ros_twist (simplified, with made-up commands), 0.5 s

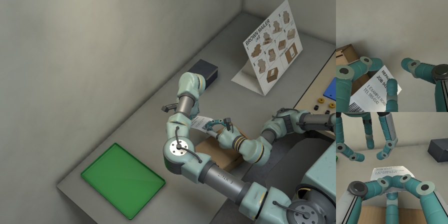R 525 34 164, 96 -4 -28, -17 -86 -48, 0, tips 0 -5 146, 6 4 145, -7 4 146. L 624 80 165, 20 3 -98, 97 10 20, 33, tips 0 25 147, 21 -12 146, -21 -12 147. Base. Camera 14 615 1208, 51 -38 -77, -67 -74 -8

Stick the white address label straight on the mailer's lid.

right_twist: {linear: {x: -0.008, y: 0.007, z: 0.004}, angular: {x: 0.00, y: -0.01, z: 0.00}}
right_gripper: {position: 0.006}
right_thumb: {thumb_x: 0.000, thumb_y: 0.000, thumb_z: 0.000}
right_index: {index_x: 0.000, index_y: 0.000, index_z: 0.000}
right_middle: {middle_x: 0.000, middle_y: 0.000, middle_z: 0.000}
left_twist: {linear: {x: -0.008, y: 0.007, z: 0.005}, angular: {x: 0.00, y: -0.01, z: 0.00}}
left_gripper: {position: 0.033}
left_thumb: {thumb_x: 0.000, thumb_y: 0.000, thumb_z: 0.000}
left_index: {index_x: 0.000, index_y: 0.000, index_z: 0.000}
left_middle: {middle_x: 0.000, middle_y: 0.000, middle_z: 0.000}
cmd_vel: {linear: {x: -0.149, y: 0.166}, angular: {z: -0.342}}
